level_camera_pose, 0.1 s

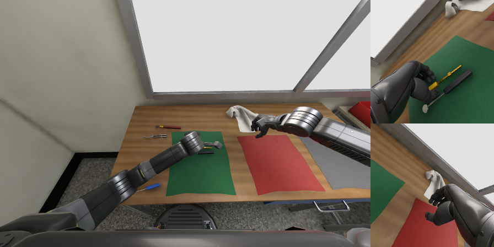R 336 472 353, -1 100 0, 1 0 100, 26, tips 15 27 125, 21 67 125, 4 67 125, -13 67 122, -27 70 109. L 51 587 345, 0 100 0, -11 0 -99, 25, tips 15 -26 124, 22 -66 125, 4 -66 125, -12 -65 121, -27 -64 109. Base. Head 0 49. Camera 1444, 0 76 66, 100 0 0
R584618338499600500501500600026t500500500i500500500m500500500r500500500l500500500 L513647336500600500489500401025t500500500i500500500m500500500r500500500l500500500 B500500500 E500500

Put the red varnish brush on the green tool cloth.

L513647336500600500489500401024t500499500i499500500r499498501l500496500
